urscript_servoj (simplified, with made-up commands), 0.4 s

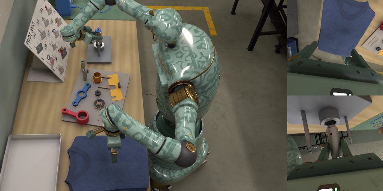R joints 131 32 -144 82 -130 161 -71, 448 -379 917, -74 -45 -50, 51 -86 1, 35. L joints 151 76 -112 108 160 -139 86, 438 415 1024, 0 0 -100, 0 -100 0, 110. Torso joints 192. Base. Camera 500 1082 2164, -15 -62 -77, -99 15 7
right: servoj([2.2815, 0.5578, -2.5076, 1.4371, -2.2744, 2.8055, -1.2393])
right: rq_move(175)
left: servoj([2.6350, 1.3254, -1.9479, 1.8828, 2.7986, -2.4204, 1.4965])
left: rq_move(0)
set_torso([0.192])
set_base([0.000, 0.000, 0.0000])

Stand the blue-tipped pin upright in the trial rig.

right: servoj([2.2593, 0.5555, -2.5043, 1.4363, -2.2374, 2.7608, -1.1886])
right: rq_move(198)
left: servoj([2.6315, 1.3265, -1.9473, 1.8829, 2.7951, -2.4179, 1.4936])
set_base([0.000, 0.000, 0.0001])
